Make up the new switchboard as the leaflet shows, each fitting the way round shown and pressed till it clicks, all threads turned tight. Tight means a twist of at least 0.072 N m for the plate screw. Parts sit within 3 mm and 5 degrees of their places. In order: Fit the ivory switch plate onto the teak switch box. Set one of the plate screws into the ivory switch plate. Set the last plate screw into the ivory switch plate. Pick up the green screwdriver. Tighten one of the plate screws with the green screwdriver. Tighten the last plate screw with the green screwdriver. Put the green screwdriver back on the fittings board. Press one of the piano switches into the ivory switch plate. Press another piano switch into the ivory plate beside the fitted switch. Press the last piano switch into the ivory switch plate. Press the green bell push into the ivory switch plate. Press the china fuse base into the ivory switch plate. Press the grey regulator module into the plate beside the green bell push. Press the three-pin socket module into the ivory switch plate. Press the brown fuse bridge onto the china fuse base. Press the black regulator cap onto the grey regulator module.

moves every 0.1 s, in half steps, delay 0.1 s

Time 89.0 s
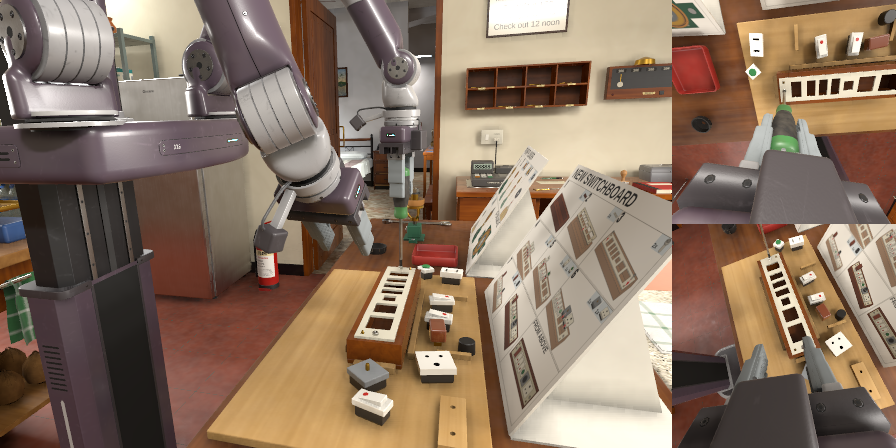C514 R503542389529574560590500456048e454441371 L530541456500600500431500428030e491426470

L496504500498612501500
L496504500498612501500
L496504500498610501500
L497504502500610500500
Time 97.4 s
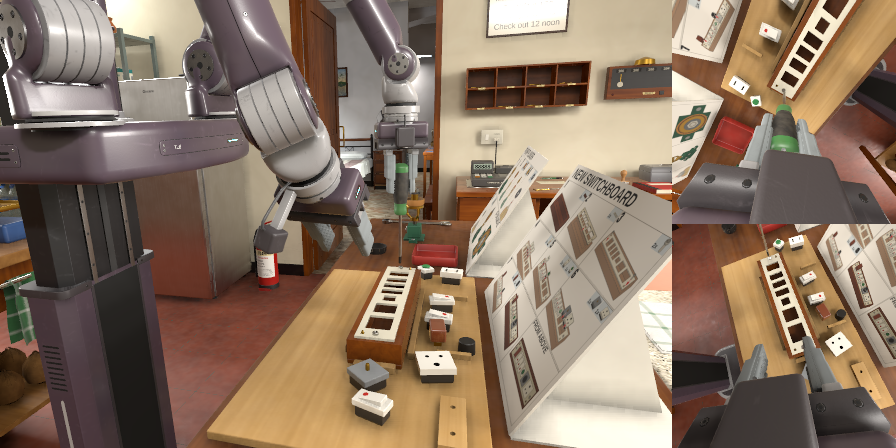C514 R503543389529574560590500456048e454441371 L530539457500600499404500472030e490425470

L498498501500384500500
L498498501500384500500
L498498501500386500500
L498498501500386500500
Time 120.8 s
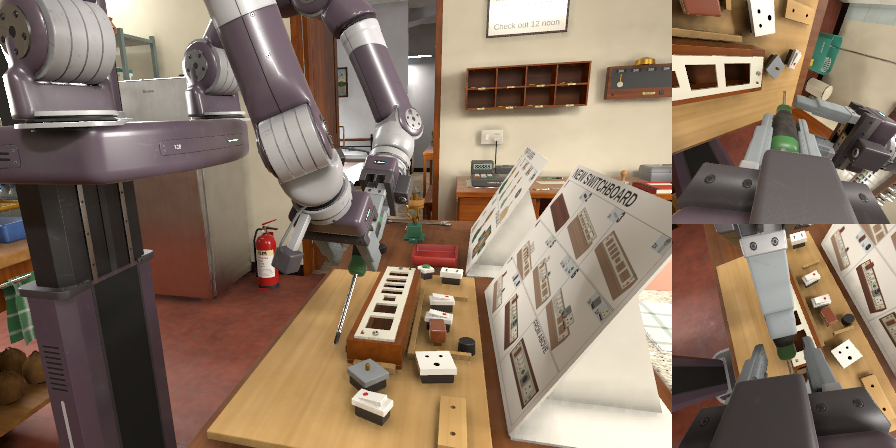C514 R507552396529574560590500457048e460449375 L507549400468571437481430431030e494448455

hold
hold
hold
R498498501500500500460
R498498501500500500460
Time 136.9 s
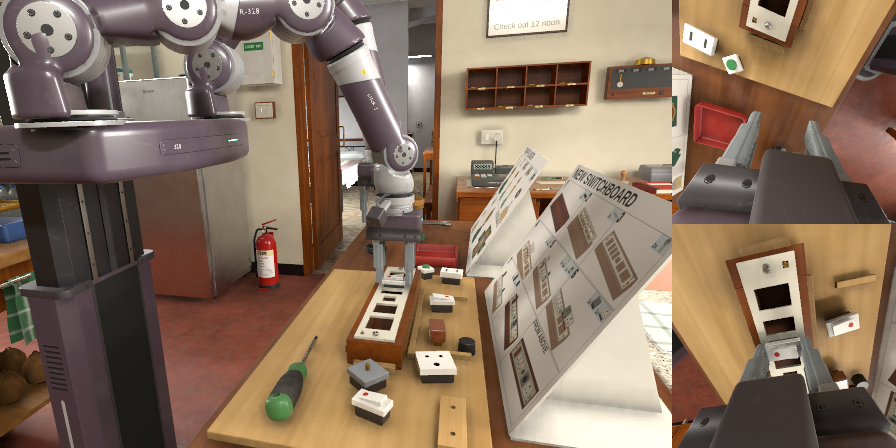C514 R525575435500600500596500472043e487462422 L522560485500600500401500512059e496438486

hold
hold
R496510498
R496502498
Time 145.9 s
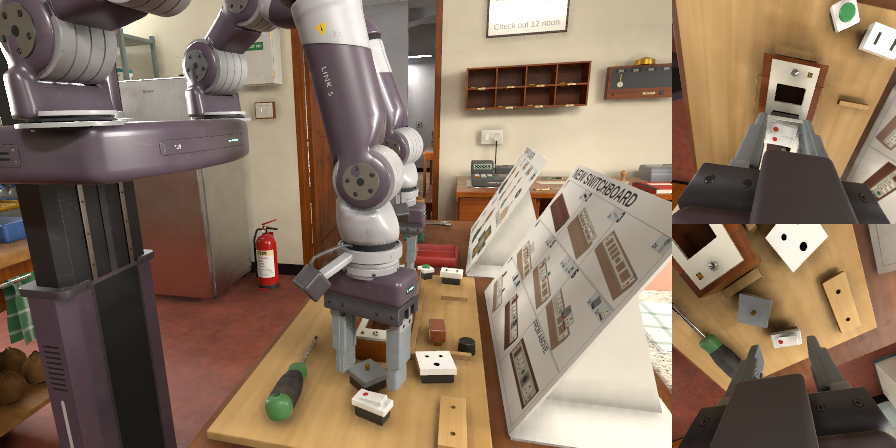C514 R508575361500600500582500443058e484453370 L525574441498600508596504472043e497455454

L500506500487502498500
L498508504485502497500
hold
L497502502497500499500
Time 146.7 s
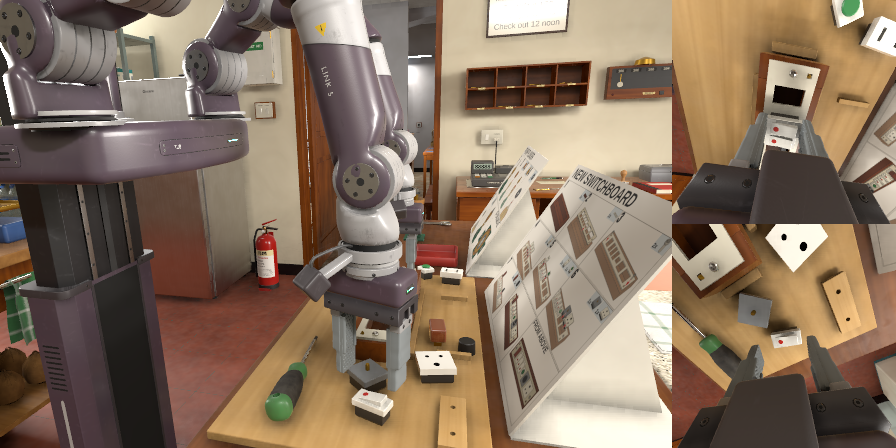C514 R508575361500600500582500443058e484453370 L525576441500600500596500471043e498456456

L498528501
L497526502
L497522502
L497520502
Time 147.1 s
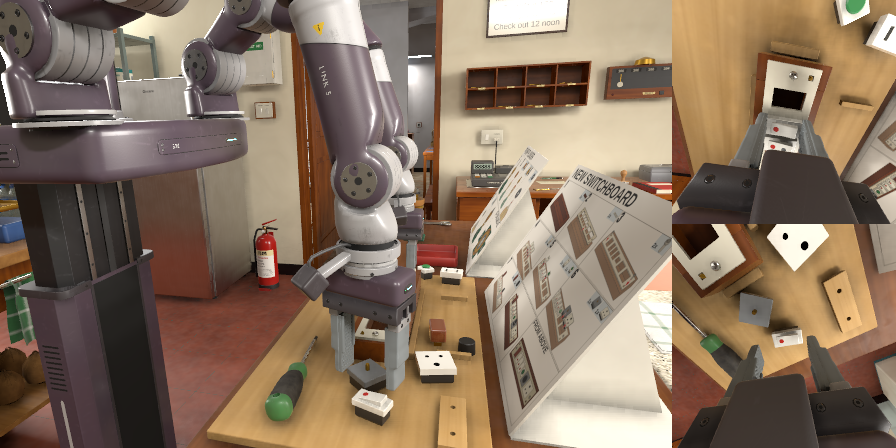C514 R507575361500600500582500443058e484453370 L525578441500600500596500471043e498458456

L497512502
L497502502
L497500502
hold
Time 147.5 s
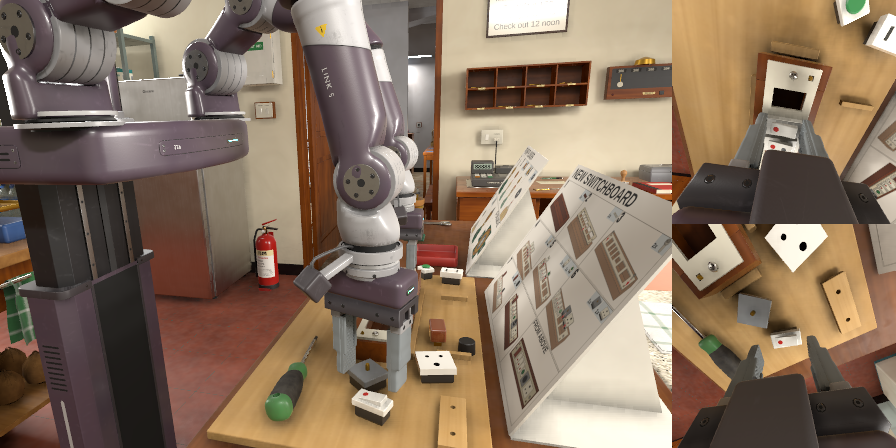C514 R508575361500600500582500443058e484453370 L525578441500600500596500471043e498457456

hold
hold
R499516498 L497500502500500500512
R500534496 L497496502
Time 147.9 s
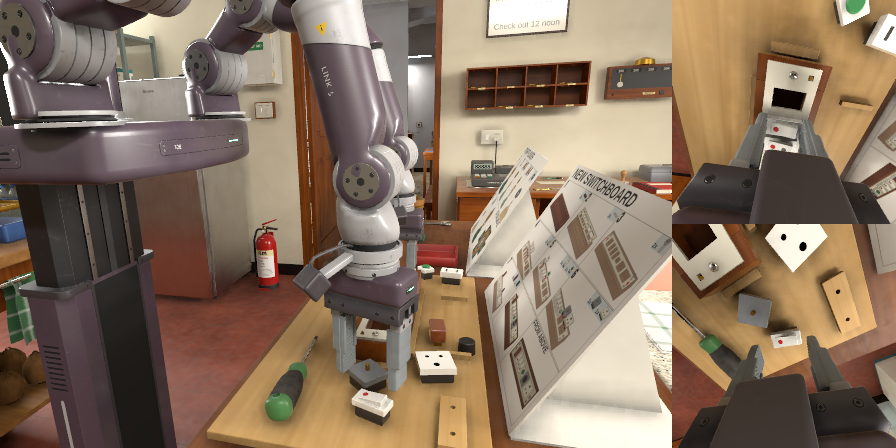C514 R508575361500600500582500443058e484453370 L525578441500600500596500471043e498457456

R500538496 L498474501
R499534498 L498452501
R498520501 L498446501
L497454502
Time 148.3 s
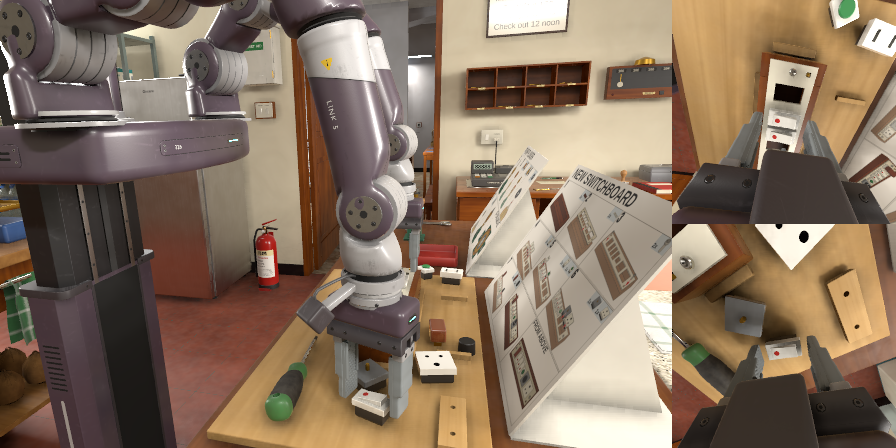C514 R508584360499600500582501443058e485461369 L525570441500600500596500471055e496450457

L498474501
hold
R498498501
R498498501499500498460 L499498503
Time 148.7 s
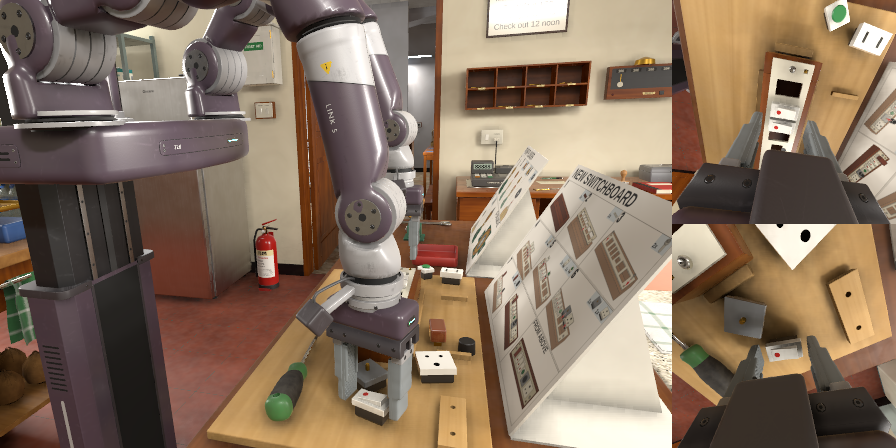C514 R508583360500600500582500443058e485461369 L525567441500600500596500471055e495448457

R498498501499500498460
R498498501500500500460 L497498502
R498498501500500500490
R498498501500500500490
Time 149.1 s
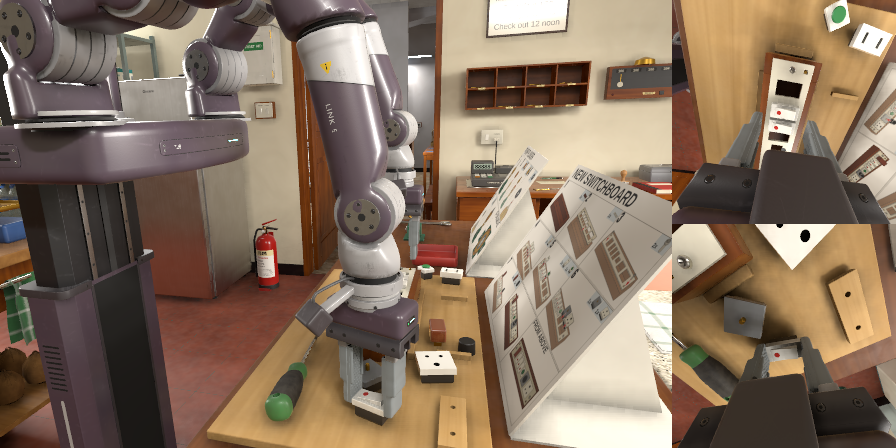C514 R508583360500600500582500443043e485461369 L525567442500600500596500471055e495448458

R498498501500500500490
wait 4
R498472501 L512506521500518500497
R498446505 L528514546500540500493
R503424526502496499500 L546522573500564500500
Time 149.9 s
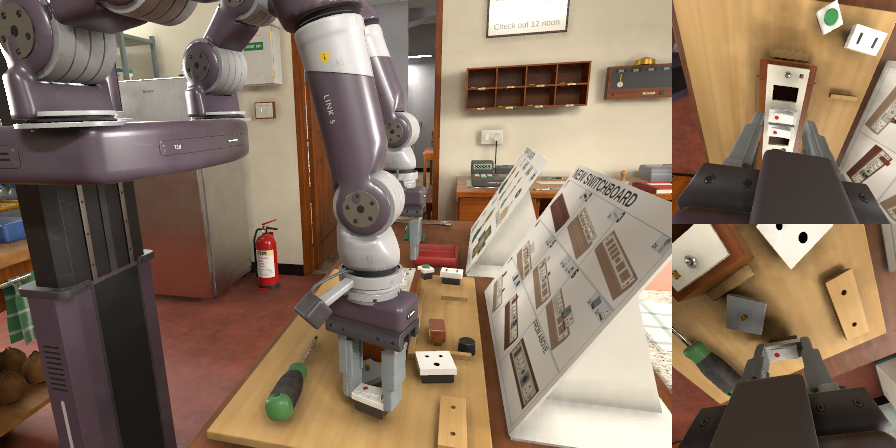C514 R508580360500600500582499443043e485459369 L527568444499600500592500462048e496448459

R510416550503494501500 L559528591499582498496
R515440583504490502500 L561530596499586498500
R521470610504486502500 L556528590501582497500
R522488621505484502500 L544522569501562497500
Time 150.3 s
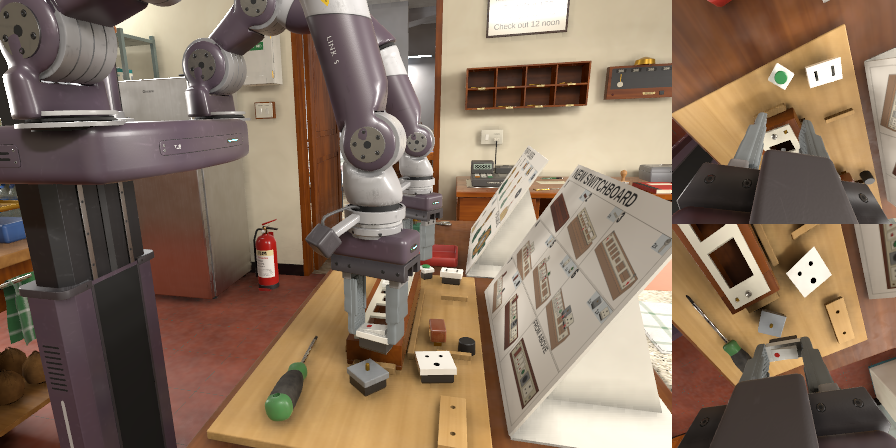C514 R511565377500600501586501450043e484445381 L541575465499600499549499413044e506457473

R523494622505484502500 L528512546502540499500
R522496621506484499500 L512504521503522498500
R522496621506484499500 L501500506
R522496621506484499500
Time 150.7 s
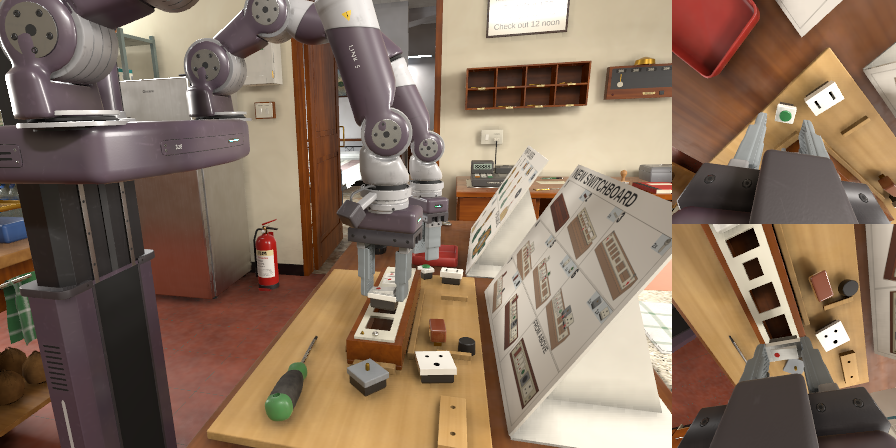C514 R517564403499600504592502460043e486445399 L545577471500600500531500405044e507460477

R521498619506484499500
R520504608506486499500 L499498498
R517514591504490500500
R510526559504494500500
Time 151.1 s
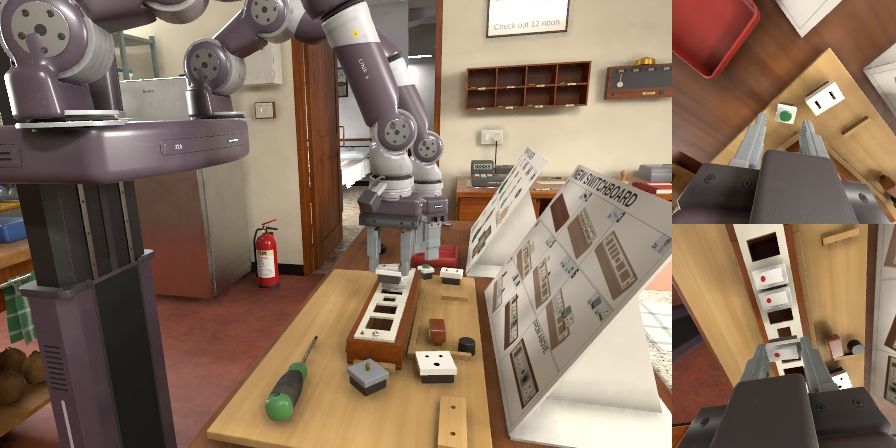C514 R522566426499600507595503470043e486450413 L545577471500600500532500405044e507461477

R503534526
R499524507502498499500
hold
hold
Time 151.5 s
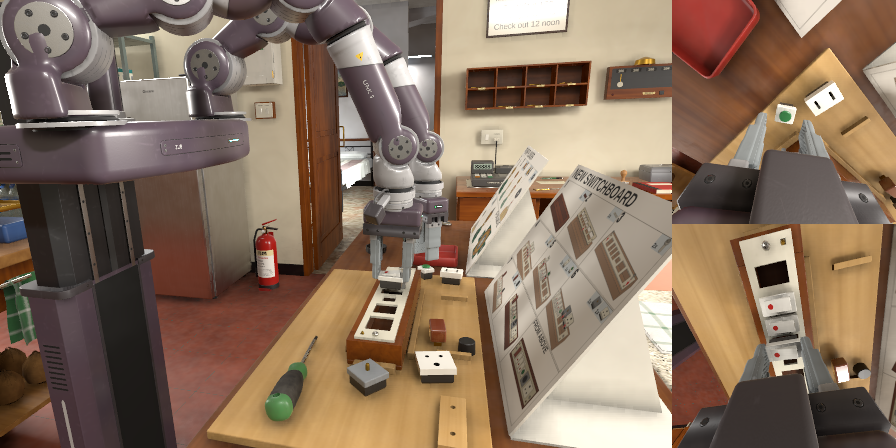C514 R522571429499600508596504472043e487455415 L545577471500600500532500405044e507461477

hold
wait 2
R498498497
hold
hold
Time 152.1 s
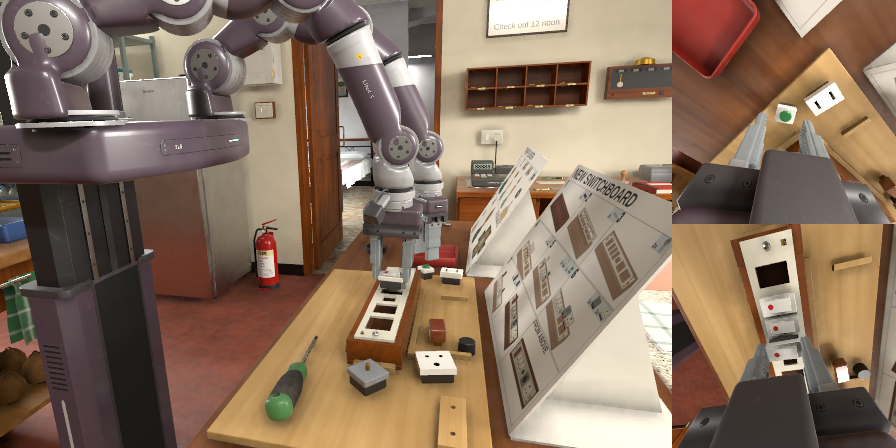C514 R522570429499600508596504472043e487455415 L545577471500600500532500405044e507461477

hold
R496502498
R496506498
R498508497
R498506497
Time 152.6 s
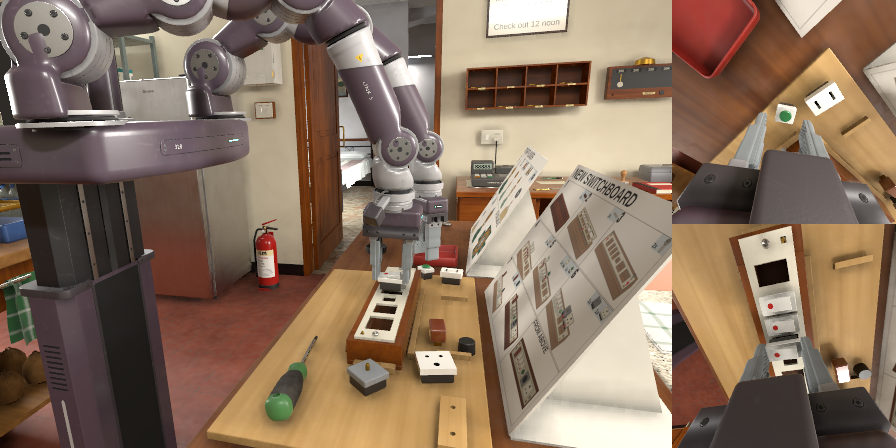C514 R522572429499600508596504472043e487456415 L545577471500600500532500405044e507461477

R499504494
R499502494
R500502496
R500502496497498499500
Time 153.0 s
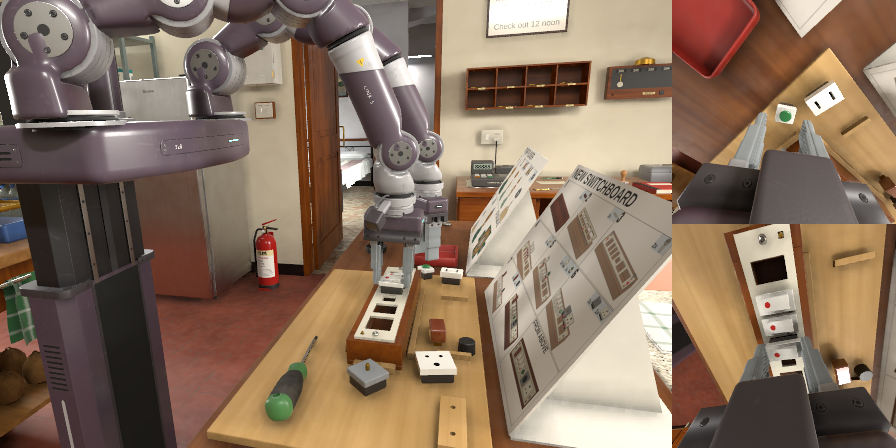C514 R523573428499600508596504472043e487457415 L545577471500600500532500405044e507461477

R497504499490500499500
R497506502485500497500
R497504502489500497500
hold
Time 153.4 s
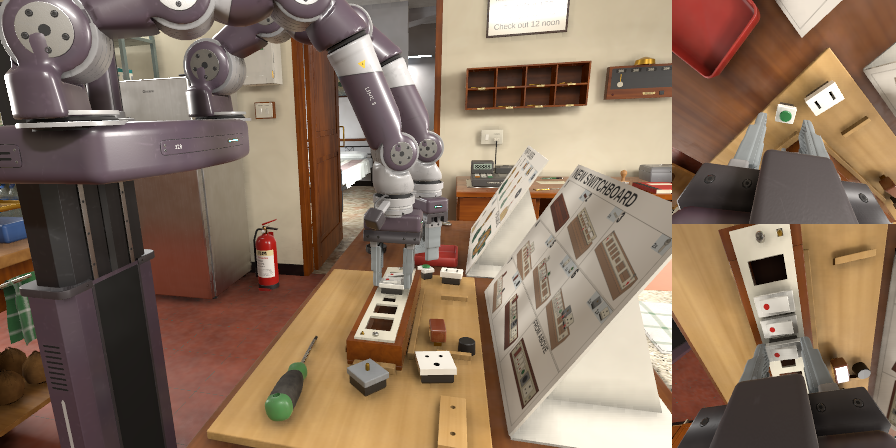C514 R523574428500600502596501472043e487458417 L545577471500600500532500405044e507461477

hold
R497516499
R497528499
R497530499
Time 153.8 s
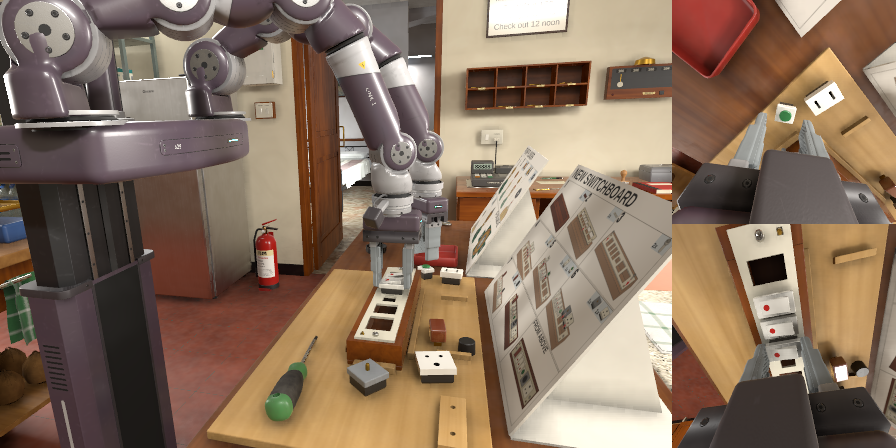C514 R523575428500600500596500472043e487460418 L545577471500600500532500405044e507461477

R497530499
hold
hold
R497512499
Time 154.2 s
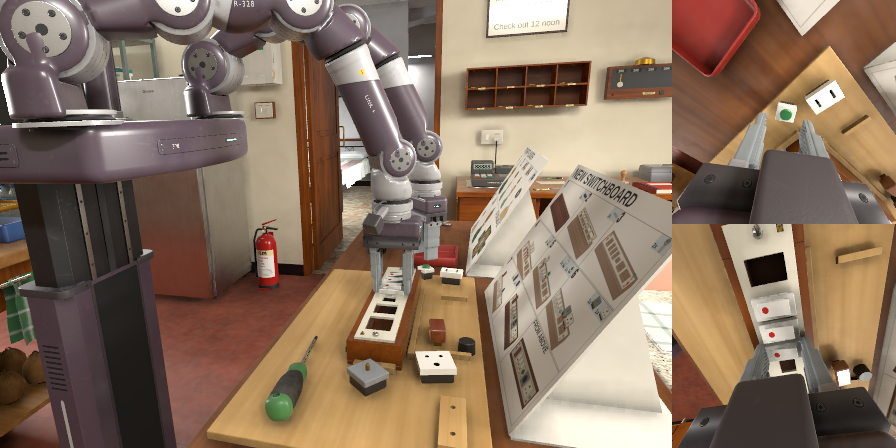C514 R523576428500600500596500472043e487461418 L545577471500600500532500405044e508461477

R497502499
R497500499
hold
hold
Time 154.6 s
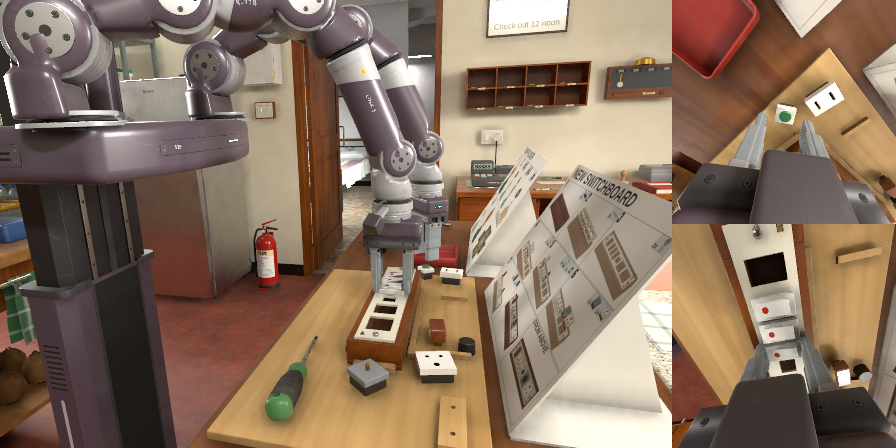C514 R523576428500600500596500472043e487460418 L545577471500600500532500405044e507461477

R497500499500500500512 L497514499500500500496
R497496499 L501530497500502500500
R497476499 L501534497
R497452499 L499528498
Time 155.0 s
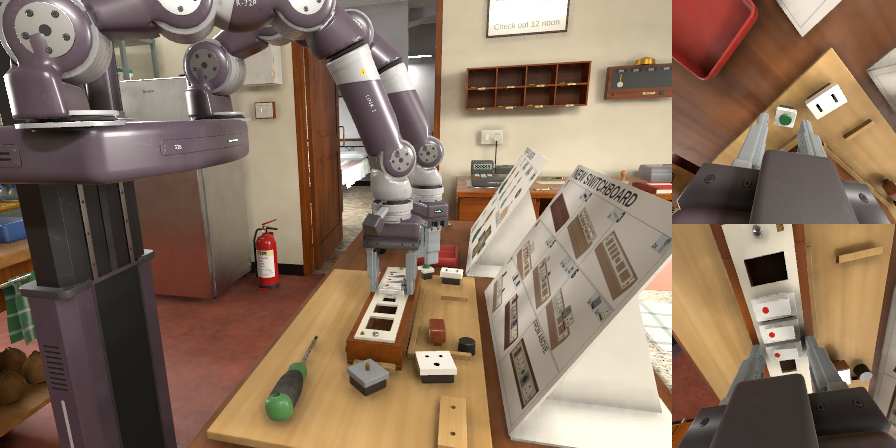C514 R523576428500600500596500472055e487459418 L545582471500600500531500405040e508466477

R497446499 L497516499
R497454499
R497472499
hold
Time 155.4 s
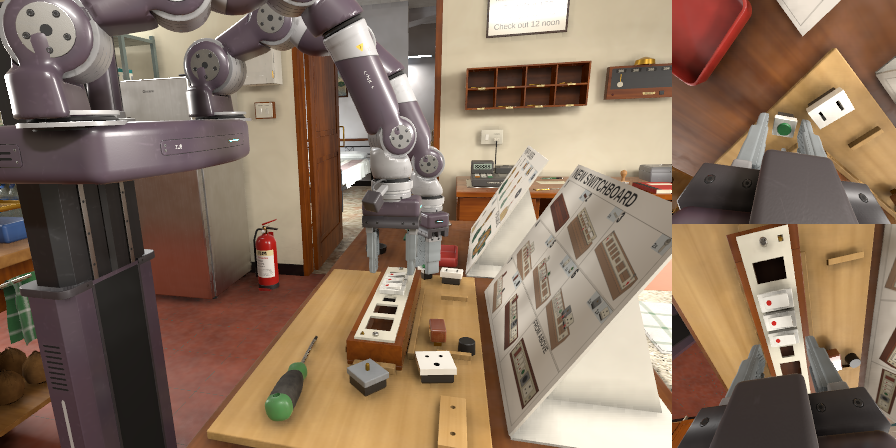C514 R523566429501600500596499472055e485451418 L545585471500600500531500405040e509468477

hold
L499498498500500500460
hold
hold
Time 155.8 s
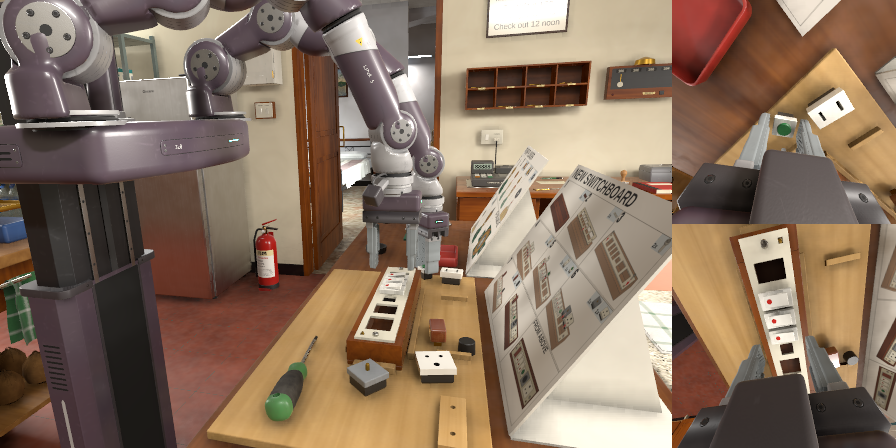C514 R523565429500600500596500472055e485451418 L546585471500600500531500405027e509468477

hold
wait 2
R487496482502508499500 L497472499
R474492462502516499500 L495446496
R459488440500528500500 L485422478498490501500
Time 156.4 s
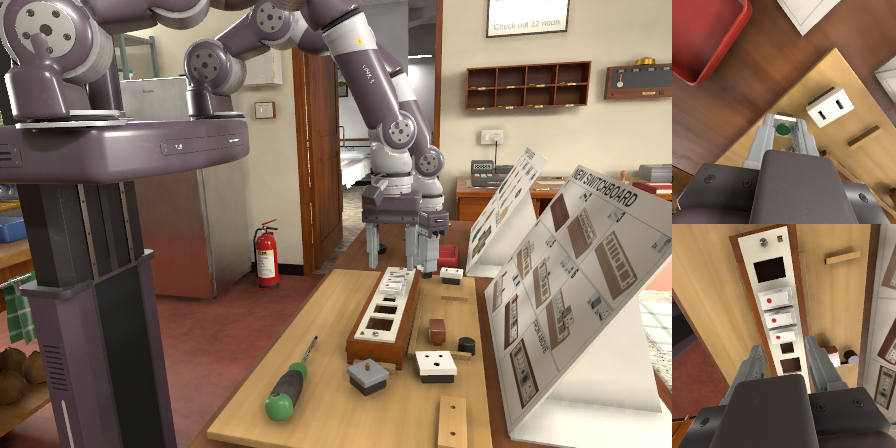C514 R522565427500600500595500470055e485450417 L546583471500600500531500405027e508466477

R447486422500536500500 L473416456499476503500
R442484413500540500500 L458438425498458505500
R441484412501542502500 L447468399498446508500
R442486411499542503500 L442486390498440508500
